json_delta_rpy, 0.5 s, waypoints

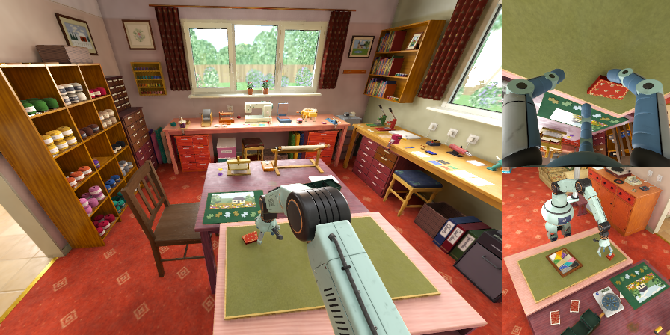R 672 76 67, 25 3 -97, 0 100 3, 71, tips 0 -44 147, 37 21 147, -38 22 147. Base. Head -6 30. Camera 58 201 794, 86 -9 -50, -10 -99 0

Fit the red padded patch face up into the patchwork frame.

{"arm": {"position": {"x": 18.0, "y": 52.1, "z": -23.2}, "rotation": {"roll": -1.9, "pitch": 13.2, "yaw": 13.2}, "thumb": {"thumb_x": 0.0, "thumb_y": -0.5, "thumb_z": 0.0}, "index": {"index_x": 0.0, "index_y": 0.6, "index_z": -0.1}, "middle": {"middle_x": -0.3, "middle_y": -0.4, "middle_z": -0.1}}, "base": {"forward": 0.0, "left": -0.2, "turn_left": 0.0}}
